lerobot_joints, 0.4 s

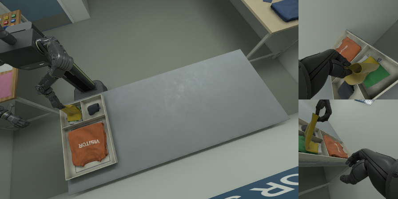R joints 109 58 -141 112 116 6 -28, 515 -174 192, 25 28 -93, 63 68 38, 34, tips 12 16 105, 18 63 105, 3 63 105, -11 63 102, -23 65 92. L joints 111 31 -128 127 53 -70 106, 451 107 203, -5 10 -99, -100 -2 5, 0, tips 9 -37 104, 19 -43 106, 3 -51 106, -10 -57 102, -23 -64 92. Torso joints 796. Base. Camera 967 782 1187, -36 2 -93, 24 97 -7
{"right_j1.pos": 109.0, "right_j2.pos": 58.1, "right_j3.pos": -141.0, "right_j4.pos": 112.2, "right_j5.pos": 116.4, "right_j6.pos": 5.6, "right_j7.pos": -28.4, "right_grip.pos": 42, "right_thumb_x.pos": 12.2, "right_thumb_y.pos": 16.0, "right_thumb_z.pos": 104.6, "right_index_x.pos": 17.7, "right_index_y.pos": 62.5, "right_index_z.pos": 105.4, "right_middle_x.pos": 3.0, "right_middle_y.pos": 62.9, "right_middle_z.pos": 105.1, "right_ring_x.pos": -10.7, "right_ring_y.pos": 63.1, "right_ring_z.pos": 102.2, "right_little_x.pos": -23.3, "right_little_y.pos": 64.8, "right_little_z.pos": 91.7, "left_j1.pos": 111.1, "left_j2.pos": 31.2, "left_j3.pos": -127.6, "left_j4.pos": 127.2, "left_j5.pos": 52.7, "left_j6.pos": -69.5, "left_j7.pos": 106.2, "left_grip.pos": 0, "left_thumb_x.pos": 9.2, "left_thumb_y.pos": -36.5, "left_thumb_z.pos": 103.7, "left_index_x.pos": 19.0, "left_index_y.pos": -42.7, "left_index_z.pos": 105.7, "left_middle_x.pos": 2.9, "left_middle_y.pos": -51.4, "left_middle_z.pos": 105.8, "left_ring_x.pos": -10.4, "left_ring_y.pos": -56.6, "left_ring_z.pos": 102.4, "left_little_x.pos": -23.3, "left_little_y.pos": -64.2, "left_little_z.pos": 92.2, "t1.pos": 796.0, "forward.pos": 0.0, "left.pos": 0.0, "turn_left.pos": 0.0}

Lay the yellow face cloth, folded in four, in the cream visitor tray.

{"right_j1.pos": 108.8, "right_j2.pos": 58.1, "right_j3.pos": -140.9, "right_j4.pos": 112.1, "right_j5.pos": 116.3, "right_j6.pos": 5.6, "right_j7.pos": -28.4, "right_grip.pos": 42, "right_thumb_x.pos": 12.3, "right_thumb_y.pos": 15.8, "right_thumb_z.pos": 104.6, "right_index_x.pos": 17.7, "right_index_y.pos": 62.6, "right_index_z.pos": 105.4, "right_middle_x.pos": 3.1, "right_middle_y.pos": 63.0, "right_middle_z.pos": 105.1, "right_ring_x.pos": -10.7, "right_ring_y.pos": 63.2, "right_ring_z.pos": 102.2, "right_little_x.pos": -23.3, "right_little_y.pos": 65.0, "right_little_z.pos": 91.7, "left_j1.pos": 106.7, "left_j2.pos": 27.4, "left_j3.pos": -131.8, "left_j4.pos": 129.9, "left_j5.pos": 45.3, "left_j6.pos": -71.2, "left_j7.pos": 113.6, "left_grip.pos": 0, "left_thumb_x.pos": 13.7, "left_thumb_y.pos": -47.9, "left_thumb_z.pos": 99.7, "left_index_x.pos": 17.0, "left_index_y.pos": -33.3, "left_index_z.pos": 101.9, "left_middle_x.pos": 3.0, "left_middle_y.pos": -51.1, "left_middle_z.pos": 106.1, "left_ring_x.pos": -10.2, "left_ring_y.pos": -56.4, "left_ring_z.pos": 102.3, "left_little_x.pos": -23.2, "left_little_y.pos": -64.2, "left_little_z.pos": 92.2, "t1.pos": 796.6, "forward.pos": 0.0, "left.pos": 0.0, "turn_left.pos": 0.0}
